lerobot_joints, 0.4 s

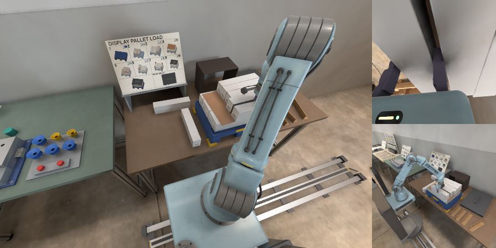R joints 40 32 -6 102 -9 54 28, 426 -351 235, 0 0 -100, 100 0 0, 51. Torso joints 532. Base. Camera 11 163 771, 57 -17 -80, -29 -96 0
{"j1.pos": 39.6, "j2.pos": 32.3, "j3.pos": -6.0, "j4.pos": 102.0, "j5.pos": -9.3, "j6.pos": 53.5, "j7.pos": 28.0, "grip.pos": 71, "t1.pos": 531.7, "forward.pos": 0.0, "left.pos": 0.0, "turn_left.pos": 0.0}

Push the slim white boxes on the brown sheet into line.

{"j1.pos": 39.5, "j2.pos": 32.4, "j3.pos": -6.0, "j4.pos": 101.9, "j5.pos": -9.2, "j6.pos": 53.5, "j7.pos": 28.1, "grip.pos": 83, "t1.pos": 531.6, "forward.pos": 0.0, "left.pos": 0.1, "turn_left.pos": 0.0}
